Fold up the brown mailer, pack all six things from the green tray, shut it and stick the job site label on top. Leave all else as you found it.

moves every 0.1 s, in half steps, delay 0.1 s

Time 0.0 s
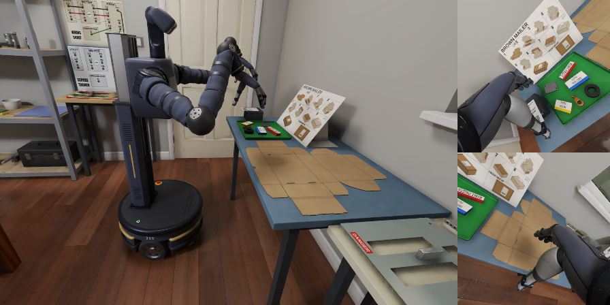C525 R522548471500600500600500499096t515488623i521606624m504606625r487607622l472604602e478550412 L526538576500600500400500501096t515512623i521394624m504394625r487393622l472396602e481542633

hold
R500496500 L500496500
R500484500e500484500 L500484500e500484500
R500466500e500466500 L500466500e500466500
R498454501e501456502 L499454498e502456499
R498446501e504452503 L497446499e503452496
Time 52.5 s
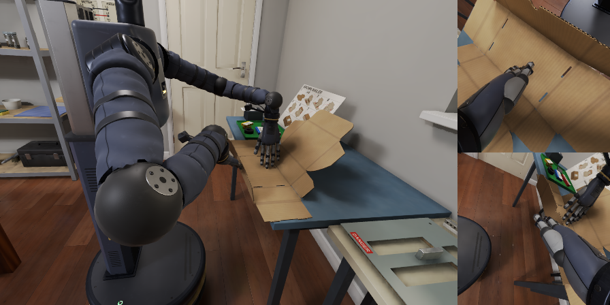C525 R498595395498600497535504594029t556604574i527643597m504653602r482645598l462621587e477539296 L544596464505586550505449586030t555396574i526360601m505342597r482355597l460377585e491539516

R567482506485492481500 Lm497511512
R570492507485492485500l496502497 Lm497511513
R573506508486494492500 Lm498512513
R569516510487498498500r496503497l500501500 Lm498513514
R558526509490500503500r495503496 Lm498511512
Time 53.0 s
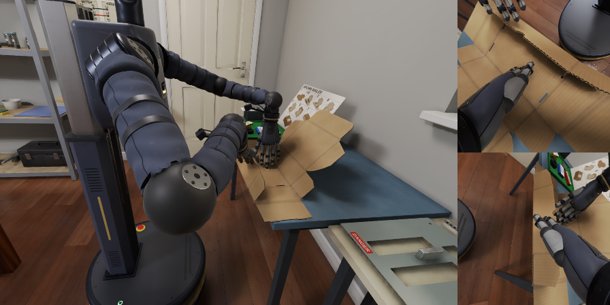C525 R514594397510598485529512595029t556604574i527643597m504653602r486643599l459623585e485542302 L544596464505586550505450586030t555396574i526360601m504344599r482355597l460377585e491539516

R542528506493502504500r495502497 Lm498512513
R523520505r494501498 Lm498513513
R513514502
R509512500496504505500r493500500
Rr492500500 Lm501514513
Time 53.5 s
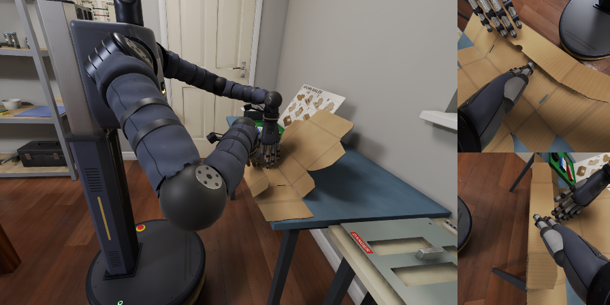C525 R520597398510598483528513595029t556604574i527643597m506654601r486646596l460623585e489544306 L543595463505586550505450586029t555396574i526359601m502346601r482355597l460377585e491539516

R510510501493504504500m498499501 Lm501514513
Rr491500500 Lm502514513
Rm498499501r491499500
R509510500m498499502r490499500 Lm502514514
Rm498499502r490499500 Lm502515514
Rr490499501 Lm502515514
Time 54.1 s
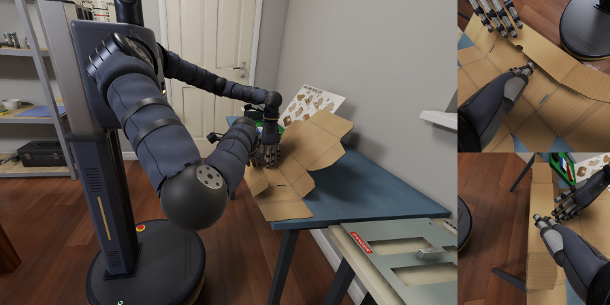C525 R520597398510598483528514595029t556604574i527643597m505653602r484645597l460623585e489544307 L544596463505587550504450587029t555396574i526359601m503346601r482355597l460377585e491539516

Rm498500500r490499501 Lm503515514
Rr490499501 Li500501500
Rr489499500 Li500497496m503515515
Rm499501499 Lm503515515
Rr489500499
Rr490499500 Lm504516515
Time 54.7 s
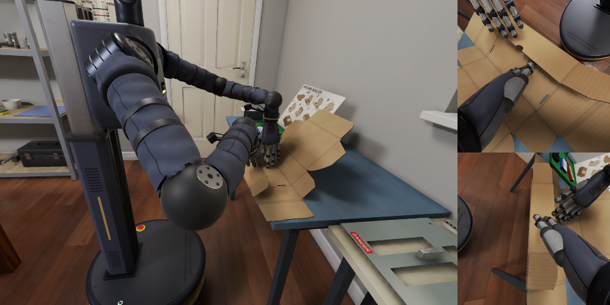C525 R519597398510598483527514595030t556604574i527643597m503654602r483645597l460623585e489544307 L544595463505587550504450587028t555396574i526359601m503346602r482355597l460377585e491539516

Rm500499501r490499500 Lm504515514
Rm500499500r490500499
Rm501500500r490499500 Li500501500
Rm501500499r490499499 Li501497496m505515514
Rm501498501r490499499
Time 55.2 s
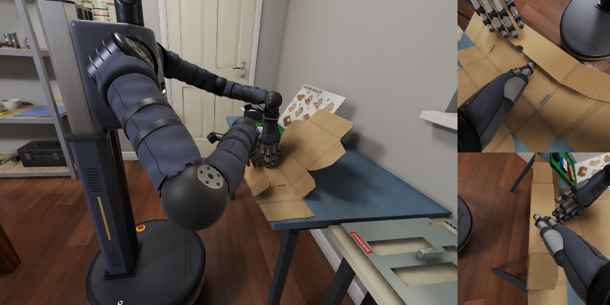C525 R520597398510598483527514595030t556604574i527643597m504655601r482646597l460623585e489544307 L544595463505587550504450587028t555396574i526361602m503347602r482355597l460377585e491539516

hold
Rr491498501
Rm500501500 Li500501500
Rm500501499 Li500497496
Rm500501500r491497502 Li500497496m505515513
Rm500499501
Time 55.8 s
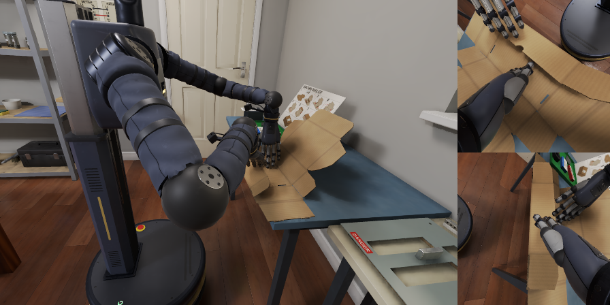C525 R520597398510598483527514595029t556604574i527643597m504654601r482645596l460623585e489544307 L544595463505587550504450587028t555396574i526361602m504347602r482355597l460377585e491539516

hold
Rm500499501r491499501
R505506497496506505500 Lm505516514
R484492493499506503500m500499501r491498502
R461476487504506500500m499500500r492497502 Lm505516515
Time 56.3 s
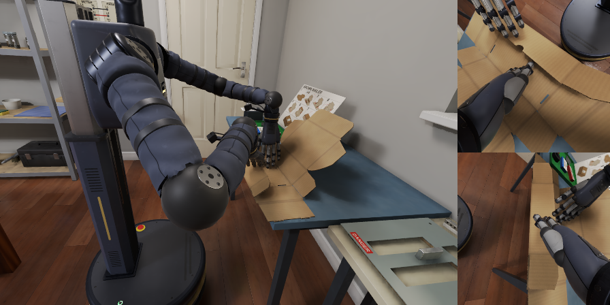C525 R518596398510598483528513595029t556604574i527643597m505653602r479645597l460623585e488543306 L544596463505587549504450587028t555396574i526360601m505346601r482355597l460377585e491539516

R443472484508506502500m500501500 Lm505517515
R437472478508508510500r499498502
R452458458503512519500r501499502 Lm504517516
R470442434497514524500m500500499r502499502 Lm504517516
R485450415496512523500m500501498r506501500
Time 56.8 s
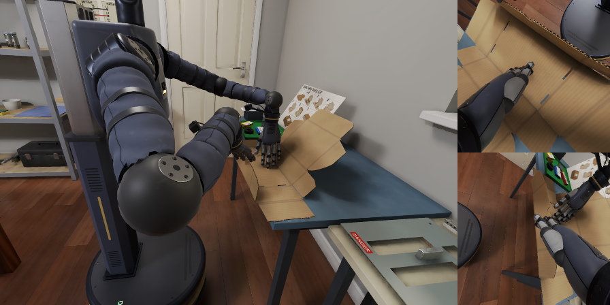C525 R504584388499599488535512593029t556604574i527643597m504654602r475643599l460623585e478531294 L544596463505587549504450587028t555396574i526360601m505346602r482355597l460377585e491539516

R494466403497510515500r507502498
R497482395495512507500m500501498 Lm503517516
R498496394494514501500m500502497
R493514396492520502500
R488524404492524502500m500503497 Lm503516515
